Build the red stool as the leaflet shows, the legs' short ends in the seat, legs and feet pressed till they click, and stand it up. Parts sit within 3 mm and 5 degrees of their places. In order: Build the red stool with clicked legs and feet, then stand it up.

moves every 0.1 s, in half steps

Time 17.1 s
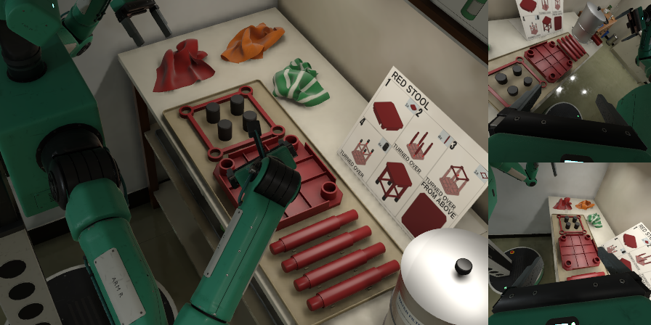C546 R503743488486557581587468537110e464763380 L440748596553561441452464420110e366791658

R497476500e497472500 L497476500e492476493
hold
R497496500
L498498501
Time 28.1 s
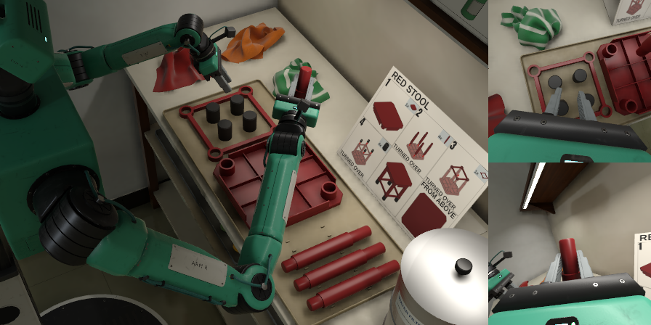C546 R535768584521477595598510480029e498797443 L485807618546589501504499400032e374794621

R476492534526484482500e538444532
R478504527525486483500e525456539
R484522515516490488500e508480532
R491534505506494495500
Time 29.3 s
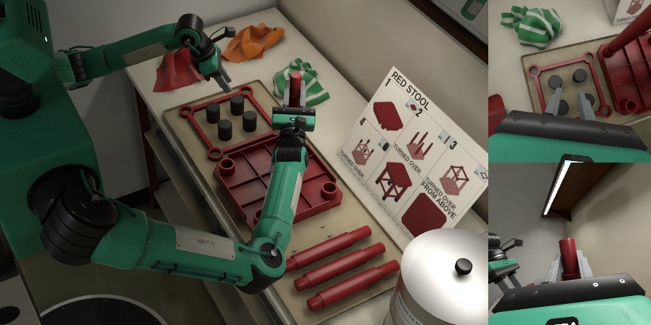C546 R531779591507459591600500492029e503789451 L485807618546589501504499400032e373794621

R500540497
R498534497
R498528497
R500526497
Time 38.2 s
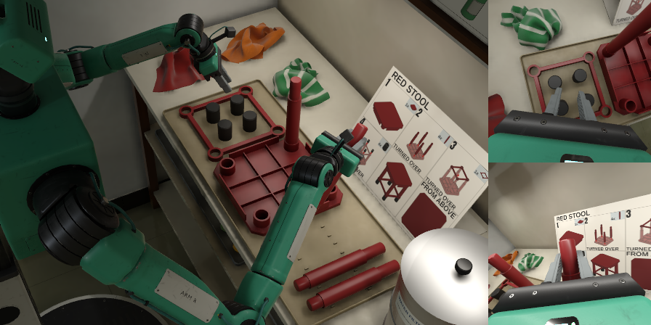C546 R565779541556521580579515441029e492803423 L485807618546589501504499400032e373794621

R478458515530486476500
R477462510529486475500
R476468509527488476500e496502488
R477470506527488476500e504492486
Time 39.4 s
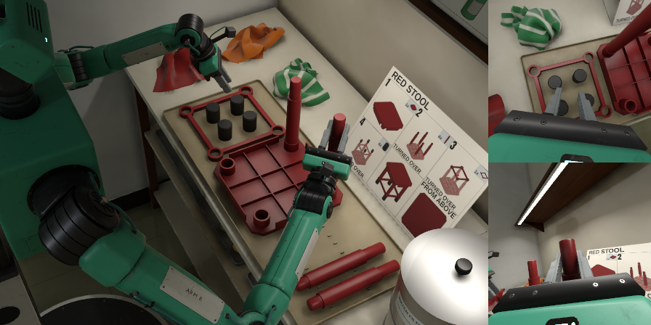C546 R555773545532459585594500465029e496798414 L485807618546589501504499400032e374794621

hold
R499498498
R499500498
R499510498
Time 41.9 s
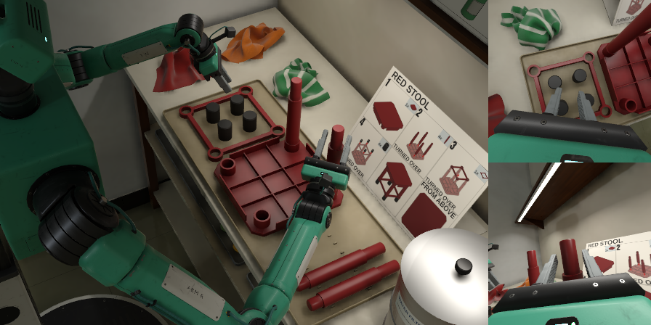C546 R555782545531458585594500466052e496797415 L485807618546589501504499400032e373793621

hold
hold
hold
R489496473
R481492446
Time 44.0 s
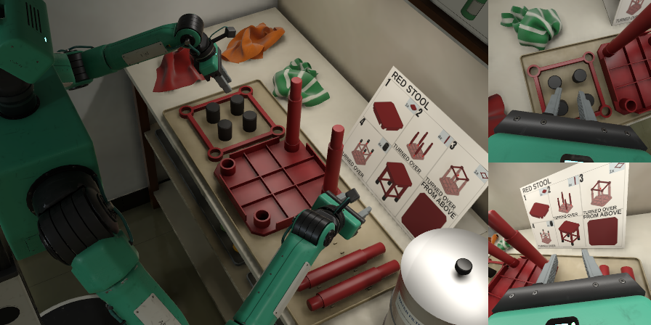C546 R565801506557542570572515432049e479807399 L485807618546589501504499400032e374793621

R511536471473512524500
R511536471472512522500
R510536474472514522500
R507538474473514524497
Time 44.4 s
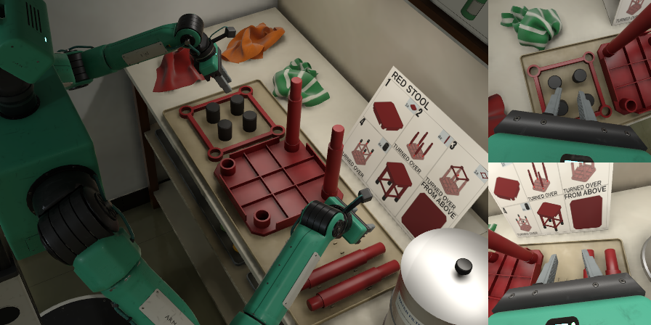C546 R568811500554567551561512421049e484804402 L485807618546589501504499400032e374794621

R506538475473512524500
R506538475473512524500
R506536475473512524500
R504532476476512521500
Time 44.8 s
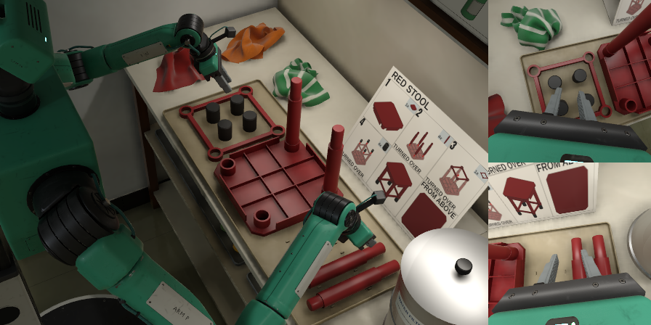C546 R570819494544584531552505414046e490801408 L485807618546589501504499400032e374793621

R502524480481510518500
R502516486486506511500
R499506493492504506500
hold
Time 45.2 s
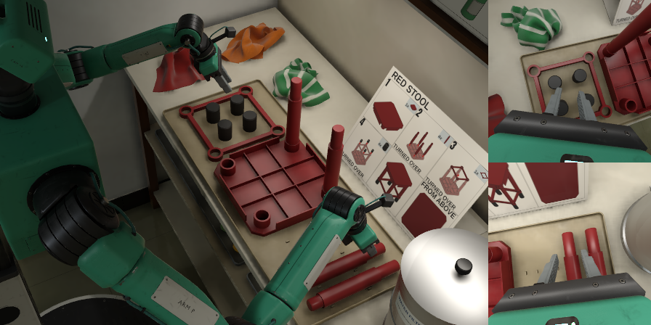C546 R571824491537591520547500411046e494799411 L485807618546589501504499400032e373793621

R499498498500500500500
hold
R500500500
R505514503
R512532506
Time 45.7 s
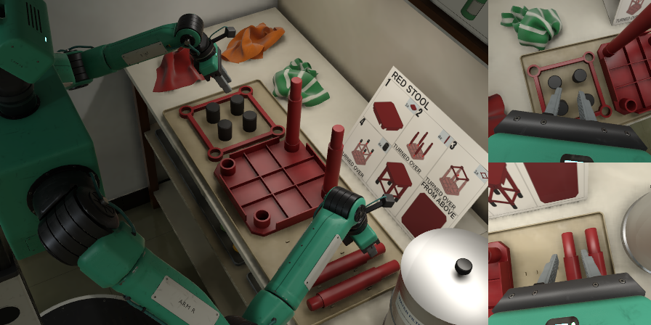C546 R572825492537591519546500411046e494799412 L485807618546589501504499400032e373793621

R517546509
R520552510
R516544508
R509530505
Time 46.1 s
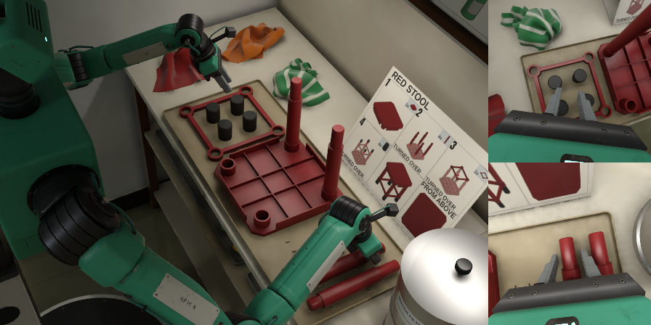C546 R576836494536591519546500411046e493800415 L485807618546589501504499400032e373793621

R504514502
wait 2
R499498498500500500460
R499498498500500500460
R498498501500500500460
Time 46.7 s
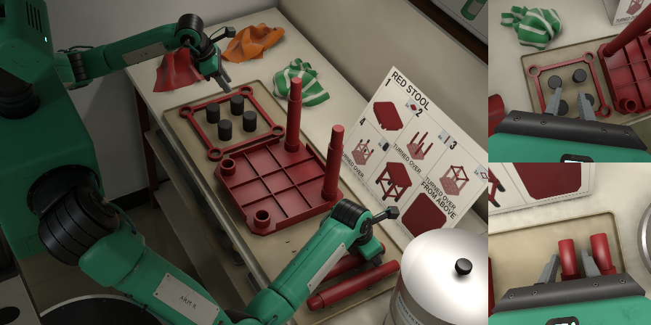C546 R577838494537591520547500411046e493801416 L485807618546589501504499400032e373793621

hold
R499498498
R498498497500500500462
hold
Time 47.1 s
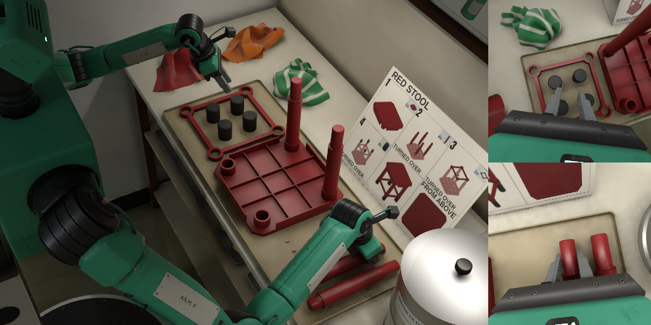C546 R577838494536591519546500411029e493801416 L485807618546589501504499400032e373793621

R499498498
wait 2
R494472499
R490444500503498498500
R482418509508494494500e505494491
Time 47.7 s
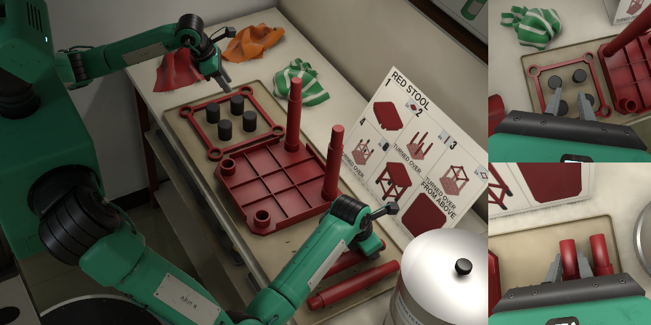C546 R576834494537591520547500412029e494800415 L485807618546589501504499400032e373793621

R475408523515492490500e501498492
R469416535522488485500e494502489
R468428543526484485500e486508488
R465436546529484482500
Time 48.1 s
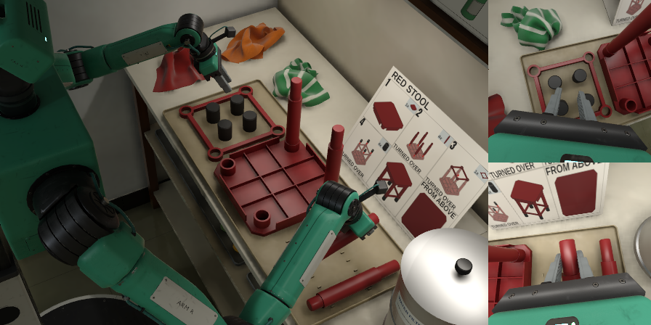C546 R571816500543584534554507416029e492800412 L485807618546589501504499400032e373793621

R465438543529484482500
R461440538528484481500
R457438536528484481500
R452440536529482482500
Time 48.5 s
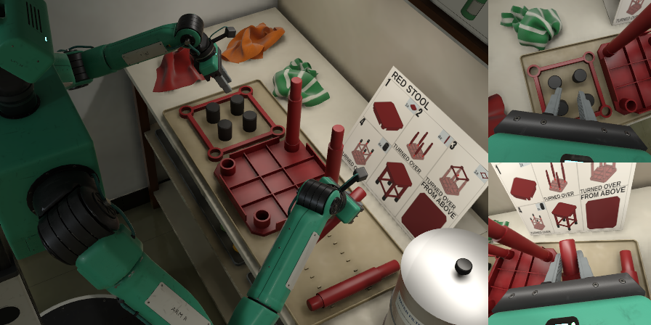C546 R561801510548565558566516427029e487804408 L485807618546589501504499400032e373793621

R448442538529482482500
R445444541530484479500
R439444543530484479500
R436446545528484481500
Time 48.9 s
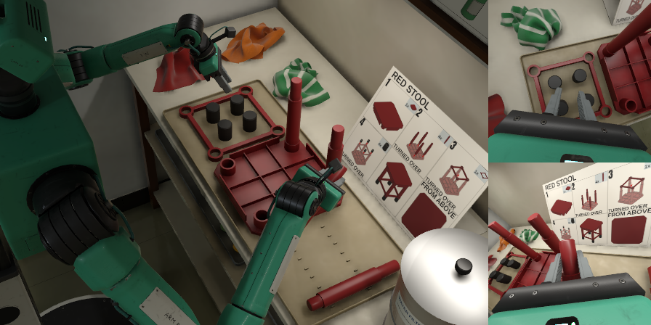C546 R550789519548543576577520440029e481808406 L485807618546589501504499400032e373793621

R432448549529484482500
R425452554529482482500
R422454556528482481500
R419458559528484481500
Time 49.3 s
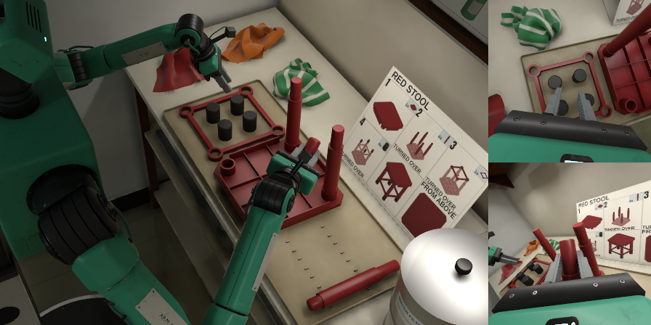C546 R534779531542519589587520455029e474814410 L485807618546589501504499400032e374793621

R414462562529484482500
R414464565528484481500
R412468566526484482500
R412472566526484482500
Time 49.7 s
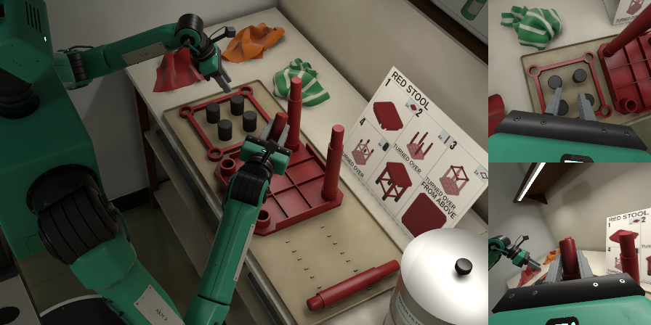C546 R516772545532495595594515469029e466820419 L485807618546589501504499400032e374793621

R411476565528482481500
R410480563528482481500
R411482562529484482500
R415494557528484483500
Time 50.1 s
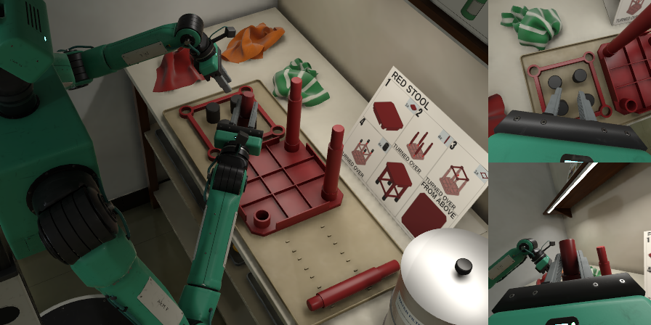C546 R497767560518471594598507483029e465822426 L485807618546589501504499400032e374793621

R423508551523484484500
R452524530514490489500
R479536509506496495500
R493526498
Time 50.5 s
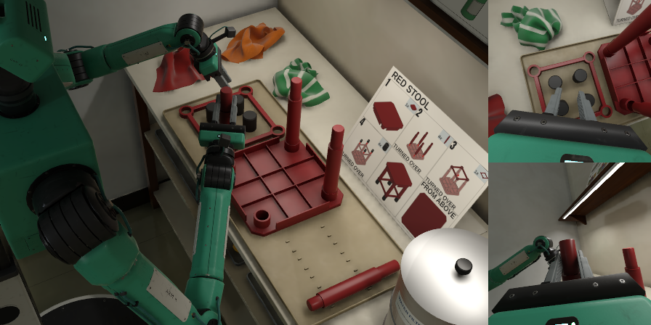C546 R485772567509459591600500490029e470819428 L485807618546589501504499400032e374793621

hold
hold
hold
R499510498
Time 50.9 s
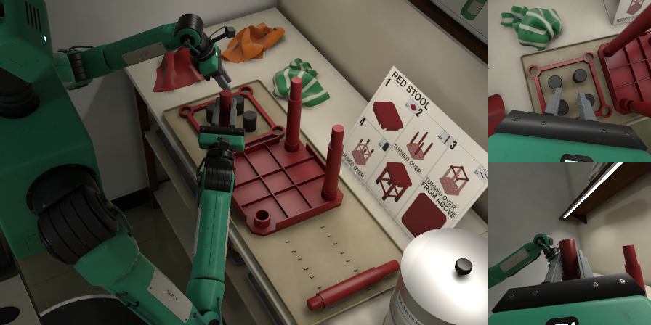C546 R485774567509459591600500491029e471819428 L485807618546589501504499400032e374793621

R499524498500500497500
R500534497
R500540497
R499540498
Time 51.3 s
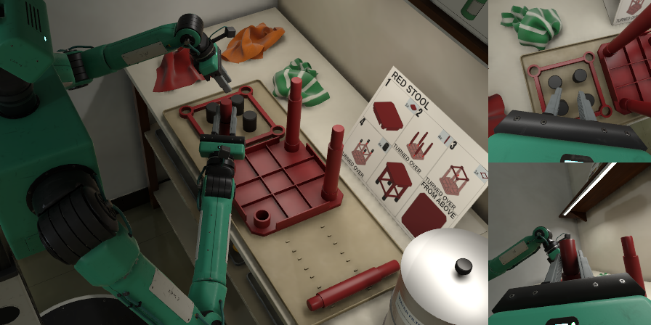C546 R485781567508459591600499491029e472818426 L485807618546589501504499400032e374793621

R500534497
R499528498
R502526499
R502516499
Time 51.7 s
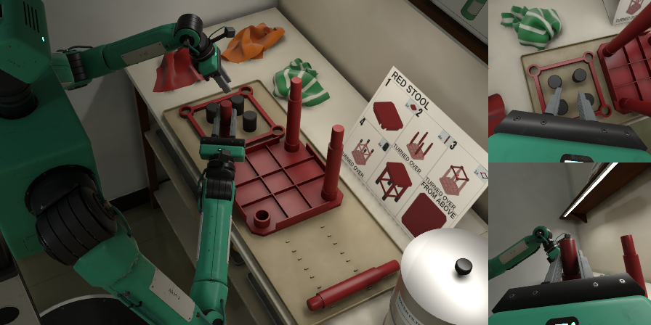C546 R485782567508456590600499491029e473817426 L485807618546589501504499400032e374793621

R500504500493500501500
R500498500
R499492498
hold
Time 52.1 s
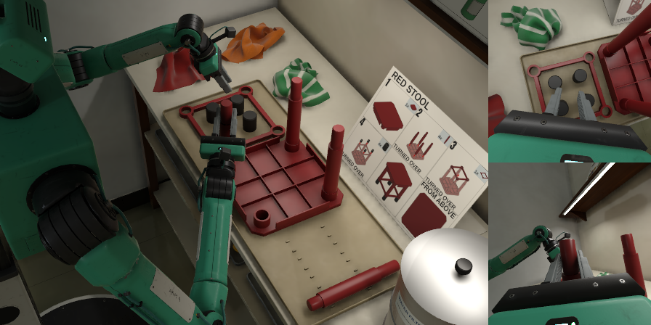C546 R486782568508459591600500491029e473818426 L485807618546589501504499400032e374794621

hold
R498494497
hold
hold
R499498498
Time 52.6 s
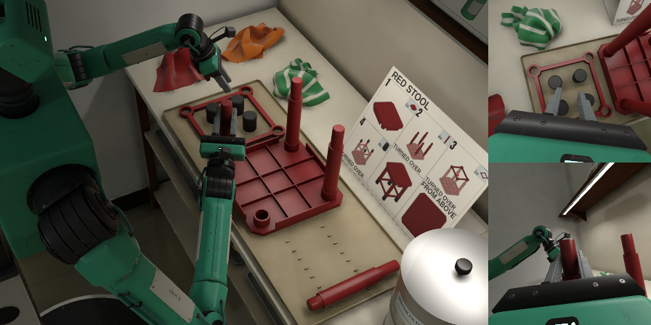C546 R486782567508459591600500491029e473818426 L485807618546589501504499400032e373793621

R498502497500500497523
R498502497
hold
hold
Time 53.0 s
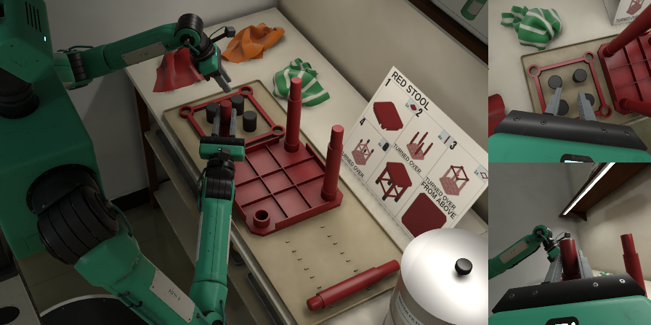C546 R485782567508459591600500491029e473818426 L485807618546589501504499400032e373793621

hold
hold
R499500498
hold
hold
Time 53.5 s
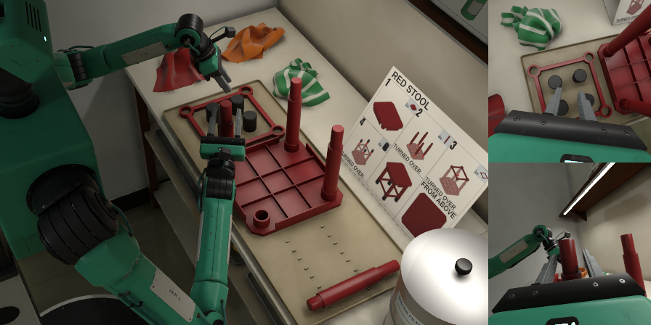C546 R486782568508459591600499491052e473817426 L485807618546589501504499400032e374793621

hold
R498496471
R497492444498500501500
R504494418494502502500
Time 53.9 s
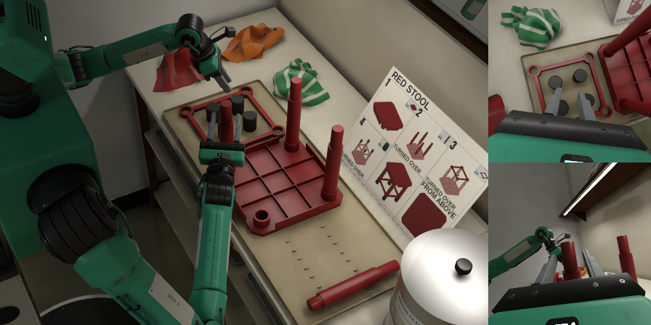C546 R485781560508460591600500491052e473817420 L485807618546589501504499400032e374793621

R515500409490506503500
R536514426482512506500
R557526450473516511500
R567532462469516512500
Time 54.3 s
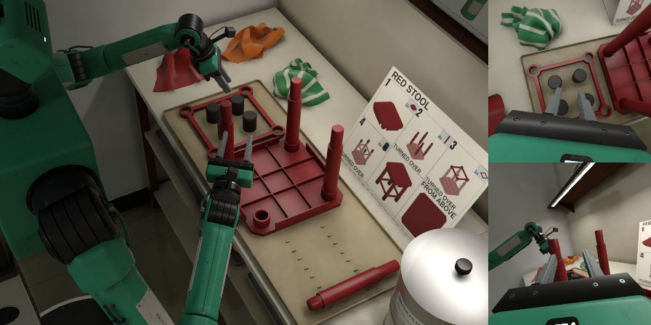C546 R495785546519476595598503482052e465818406 L485807618546589501504499400032e373793621

R567534465469516512500
R568534464469518512500
R567534462469518512497e464520516
R567534460470518514500e481512515
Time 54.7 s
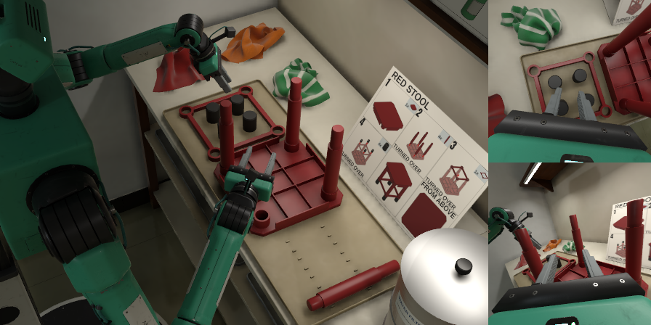C546 R510793538531501595595506469049e456822406 L485807618546589501504499400032e374793621

R567532460470520514500e492508516
R568532457470520514500e502504516
R567532455470518514500
R567532452470518514500
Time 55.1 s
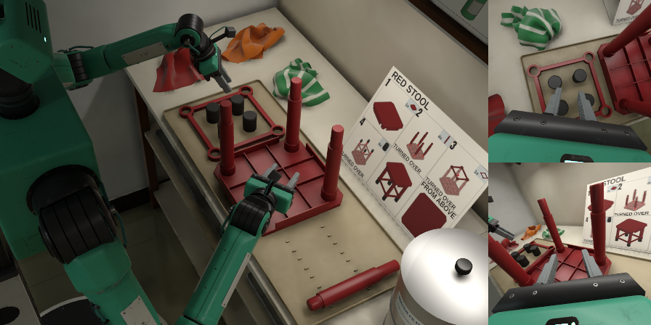C546 R525801529542526587589507455049e456823408 L485807618546589501504499400032e374794621

R569530448471520515500
R568530447471520518500
R566530445471520518500
R567530442472520517500
